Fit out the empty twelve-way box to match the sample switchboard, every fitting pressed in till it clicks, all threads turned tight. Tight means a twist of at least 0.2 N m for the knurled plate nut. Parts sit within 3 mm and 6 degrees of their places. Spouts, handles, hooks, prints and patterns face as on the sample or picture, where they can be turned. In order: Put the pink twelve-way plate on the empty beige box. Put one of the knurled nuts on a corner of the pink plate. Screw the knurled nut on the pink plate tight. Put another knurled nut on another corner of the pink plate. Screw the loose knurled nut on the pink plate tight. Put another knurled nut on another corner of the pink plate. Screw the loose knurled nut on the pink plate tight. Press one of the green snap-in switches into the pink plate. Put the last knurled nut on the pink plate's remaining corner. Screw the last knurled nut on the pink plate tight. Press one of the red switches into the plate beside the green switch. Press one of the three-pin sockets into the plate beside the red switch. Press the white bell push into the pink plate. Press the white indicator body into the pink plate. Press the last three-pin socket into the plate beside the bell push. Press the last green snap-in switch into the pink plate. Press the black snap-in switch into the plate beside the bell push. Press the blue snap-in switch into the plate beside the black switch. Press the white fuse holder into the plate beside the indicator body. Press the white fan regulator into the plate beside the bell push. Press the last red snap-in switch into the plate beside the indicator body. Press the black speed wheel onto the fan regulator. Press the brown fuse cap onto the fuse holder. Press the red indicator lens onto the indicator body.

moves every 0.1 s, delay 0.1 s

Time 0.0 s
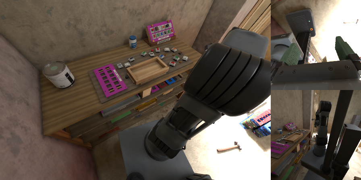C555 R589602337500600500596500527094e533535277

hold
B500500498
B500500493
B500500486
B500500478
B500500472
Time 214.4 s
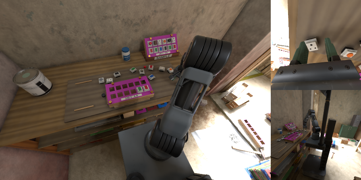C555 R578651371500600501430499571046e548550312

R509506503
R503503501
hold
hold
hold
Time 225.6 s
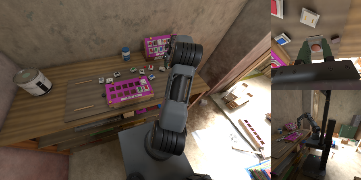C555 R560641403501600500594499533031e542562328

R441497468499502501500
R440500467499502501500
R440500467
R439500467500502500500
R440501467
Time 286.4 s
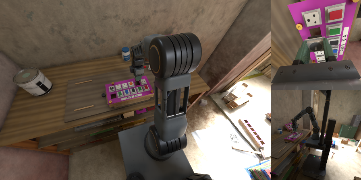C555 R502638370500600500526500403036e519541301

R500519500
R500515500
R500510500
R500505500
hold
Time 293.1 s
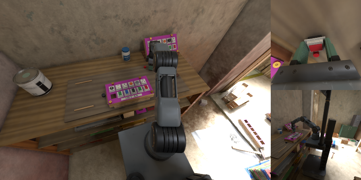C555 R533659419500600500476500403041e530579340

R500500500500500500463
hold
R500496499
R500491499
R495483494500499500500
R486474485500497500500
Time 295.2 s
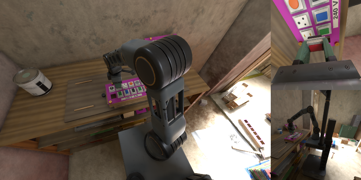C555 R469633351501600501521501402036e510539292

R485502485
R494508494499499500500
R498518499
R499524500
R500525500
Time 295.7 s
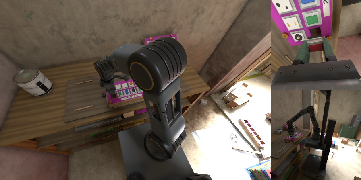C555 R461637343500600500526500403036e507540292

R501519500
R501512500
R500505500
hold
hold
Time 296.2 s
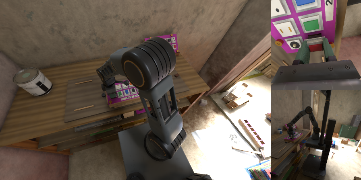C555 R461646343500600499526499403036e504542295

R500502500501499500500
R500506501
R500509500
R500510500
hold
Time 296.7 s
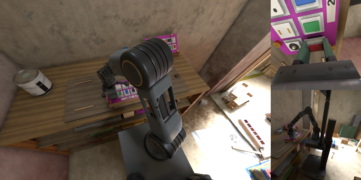C555 R461649343500600500527500404036e503543296

R500502500
hold
hold
R500505500
R500511500
R500514500
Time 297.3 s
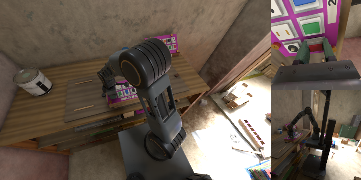C555 R461651343500600500527500404036e502544297

R500518500
R500518500
hold
R500511501
R500505501
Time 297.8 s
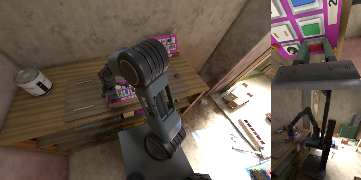C555 R460652344500600500527500404036e500544299

R500501501
R500499501
hold
R500498500
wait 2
R500498501501500500510
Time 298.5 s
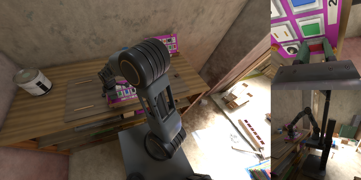C555 R461652343500600500527500404036e502544297

R500498501501500500506
hold
R500499500
R500498500
R500493500
R499487500
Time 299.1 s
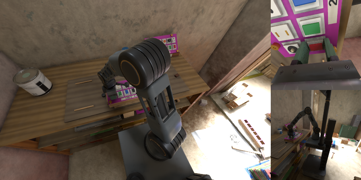C555 R461651343500600500527500404042e502544297

R498482500
R489483503499499500500
R475487508
R462497512500498500500
R454506514500497500500
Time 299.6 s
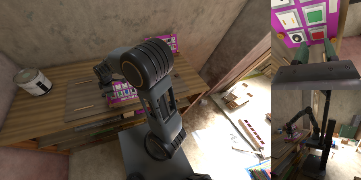C555 R455643345500600500528500404042e502543296

R459516513500497500497
R472527509
R486530504
R496527501
R500520500
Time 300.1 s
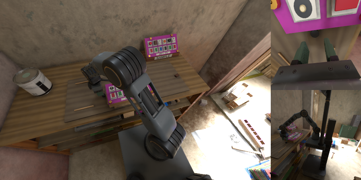C555 R438653351501600500531500405040e488554304

R500512500
R500505500
hold
hold
hold
R500504500
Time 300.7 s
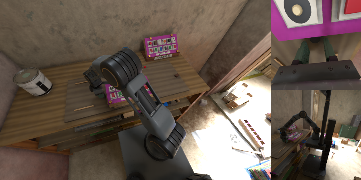C555 R438658351500600500531500405039e486556306

R501508500
R501511500
R500511500
R500509500
R500505500500499500461
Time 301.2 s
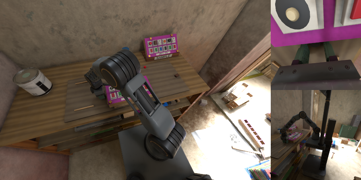C555 R438663351500600500531500405039e485558307

hold
hold
hold
hold
hold
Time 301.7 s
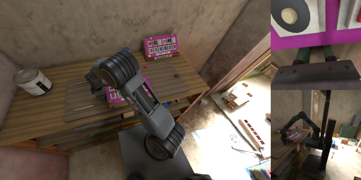C555 R438664351500600500532500405031e484559308

hold
hold
R500499500
R500494500
R500488500
R500479500
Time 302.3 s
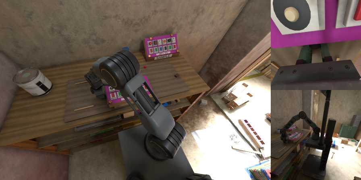C555 R438662351500600500532500405025e485558307

R500472500
R501467500
R504467501
R514472505500499500500
R527478509500498500500
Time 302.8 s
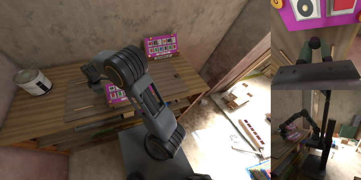C555 R439646351500600500532500405025e490552303

R543487514500496500500
R556494518500494499500
R563499519500494499500
R565500520500494500500
R565500520500494500500
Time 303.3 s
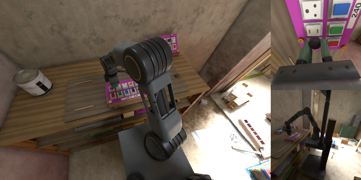C555 R467642359500600500540500409025e504545301

R564501520500494499500
R558505518500494499500
R548509515501495499500
R532510510501497499500
R517509505
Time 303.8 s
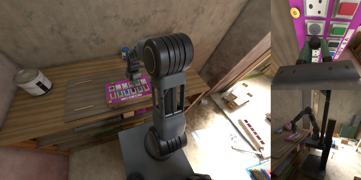C555 R497644367500600500549500413025e516543303

R506507502
R501504501
hold
hold
R500502501
R500504501
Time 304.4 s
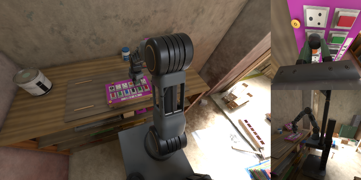C555 R500646368500600500550500413025e517543305

R500506501
R500506500
R500505500
hold
hold
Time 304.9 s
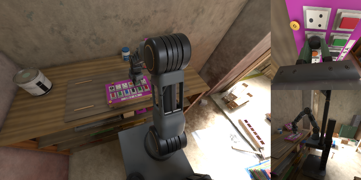C555 R500649369500600500550500413025e516544307

R500504500
R500507500
R500511500
R500515500
hold
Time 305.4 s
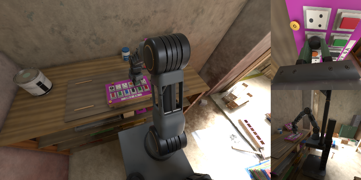C555 R499649369501600501550501413025e516545308

hold
R500510500
R500506500
R500505500
hold
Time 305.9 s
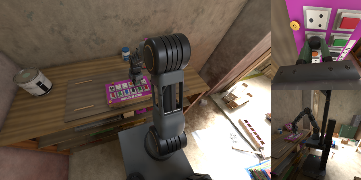C555 R499649369501600501550500413025e516544307

hold
R500512500
R500518500
R500519500
R500517500
R500511500
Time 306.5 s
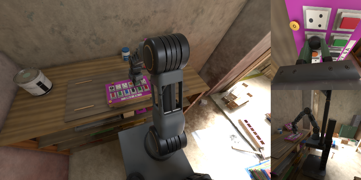C555 R499649369501600501550500413025e516545308

R500505500
R500504500
hold
hold
R500501501
R500499501
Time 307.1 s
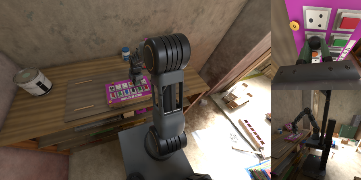C555 R499649369501600500550500413025e516544307

R500498501
hold
hold
R500498501500499500510
R500498500500499500506
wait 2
R500500500
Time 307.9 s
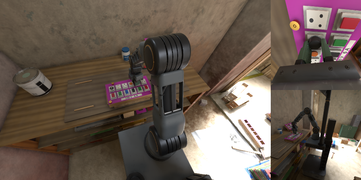C555 R500649369501600500550500414033e516544307

hold
hold
hold
R500498500
R500493500
R504488501
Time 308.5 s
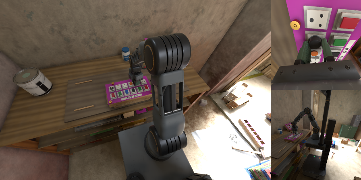C555 R500648369501600500551500414031e516544307

R510484503
R522486508
R538492514500499500500
R552497519500498500505
R561500522
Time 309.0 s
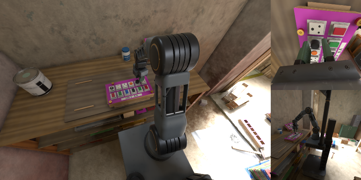C555 R509642372500600500551500414031e521543305

R564501523500499500500
R565501523500498500500
R565505523
R565513523501498499500
R565519524501498499500
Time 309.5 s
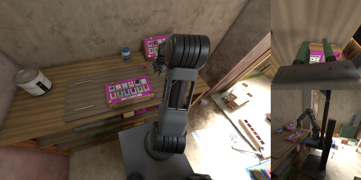C555 R544642383499600500553500415036e533548313

R565523524500498499500
R562524522500498499500
R556523519
R543519515501499500500
R526514510
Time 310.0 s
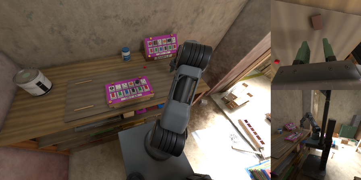C555 R578654394500600500556500417036e550563326

R512509505500499499500
R504505502
hold
hold
hold
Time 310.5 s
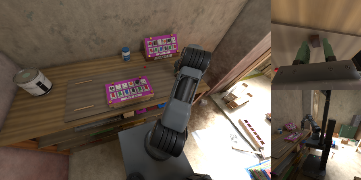C555 R585658397500600500557500418036e554570329

R499504500
R499508500
R500511500
R500512500
R500509500
R500505500500500500464
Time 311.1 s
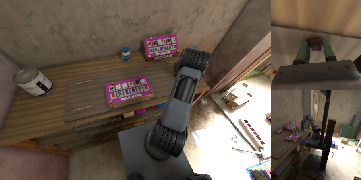C555 R585663397500600500557500418036e554571330

R500502500
hold
hold
hold
hold
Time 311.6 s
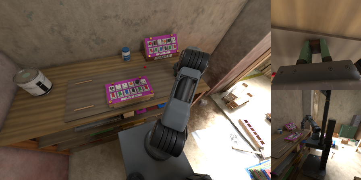C555 R585664397500600500557500418023e554572331

R500499500
R499494500
R496487499500499500500
R486478496500496500500
R473472492500492500500
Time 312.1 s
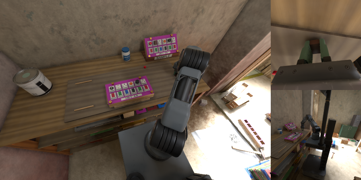C555 R585661397500600500558500418022e554570330

R457468486500487500500
R445467481500483500500
R439471479500482500500
R436477479499481501500
R436487479499480501500
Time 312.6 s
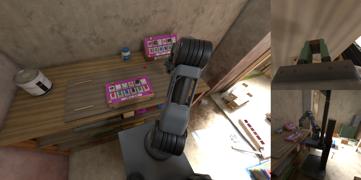C555 R560645389501600501576500435022e540553319

R435495479499480500500
R435499478500481500500
R435500478500481501500
R435500478499480501500
R435500479499480501500
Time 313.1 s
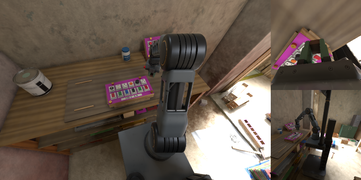C555 R525642378501600501594500467022e526544308

R435501479500480501500
R435501479500480501500
R435503478500481500500
R436506479500481500500
R443510481499483501500
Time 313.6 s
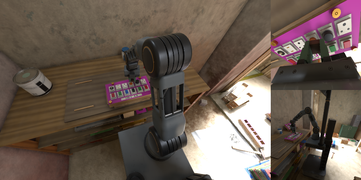C555 R490642367501600501600499504022e514543303

R454512485499486501500
R470512491500491501500
R483510495500495501500
R494507498
R499503500
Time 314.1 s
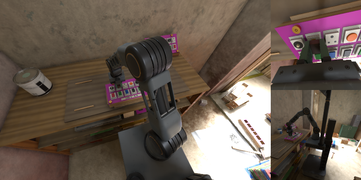C555 R469647361500600500597500526022e504546304

R500501501
hold
hold
hold
R500501500
R500503500
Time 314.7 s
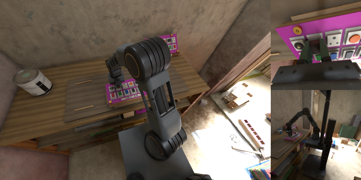C555 R468648361500600500597500526022e504547305

R500505500
R500508500
R500512500
R500516500
R500517500
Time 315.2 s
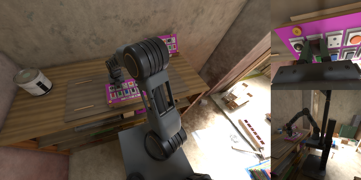C555 R468650362500600500597500526022e503547306

R500516500
R500510500
R500505500
R500504500
hold
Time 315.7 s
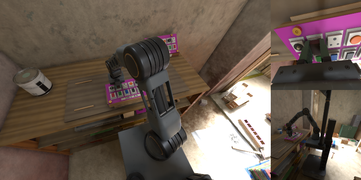C555 R468649361500600500597500526022e503547306

hold
R500501500
R500499500
hold
R500498500
hold
hold
R500498500500500500510
R500498500500500500506
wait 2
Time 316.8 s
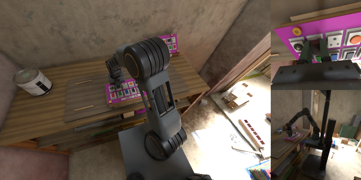C555 R468649361500600500597500526023e504547305

R500498500
R500494500
R501488501
R502484502
R507486508500499500500
